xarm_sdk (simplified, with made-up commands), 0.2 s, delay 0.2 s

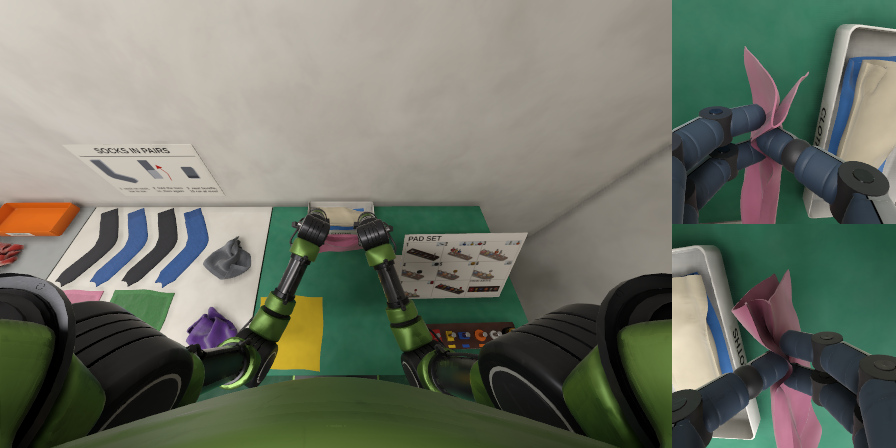R 509 -104 978, 16 0 -99, -99 4 -16, 0, tips 0 -6 141, 12 6 145, -12 5 145. L 522 63 978, 16 0 -99, 99 2 16, 0, tips 0 -8 141, 12 -20 145, -12 -17 146. Base. Head 0 58. Camera 102 0 1729, 53 0 -85, 0 -100 0
right.set_servo_cartesian([508.8, -104.0, 977.8, -170.7, 0.4, -92.1])
right.set_gripper_position(0)
right.move_thumb(0.0, -5.8, 141.1)
right.move_index(11.5, 6.3, 144.8)
right.move_middle(-11.5, 5.1, 144.8)
left.set_servo_cartesian([522.5, 63.2, 977.9, 170.8, 0.2, 91.1])
left.set_gripper_position(0)
left.move_thumb(0.0, -7.6, 140.7)
left.move_index(11.5, -19.7, 144.9)
left.move_middle(-11.5, -16.6, 145.6)
base.move(0.0, 0.0, 0.0)
head.move(0.0, 58.0)

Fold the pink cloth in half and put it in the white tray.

right.set_servo_cartesian([583.8, -104.5, 979.7, -168.3, 0.4, -92.1])
right.move_thumb(0.0, 6.3, 134.2)
right.move_index(11.5, -5.9, 138.3)
right.move_middle(-11.5, -8.2, 137.5)
left.set_servo_cartesian([597.7, 63.0, 979.9, 168.2, 0.3, 91.6])
left.move_thumb(0.0, -20.4, 132.5)
left.move_index(11.5, -8.1, 140.8)
left.move_middle(-11.5, 0.0, 139.3)
base.move(0.1, 0.0, 0.0)
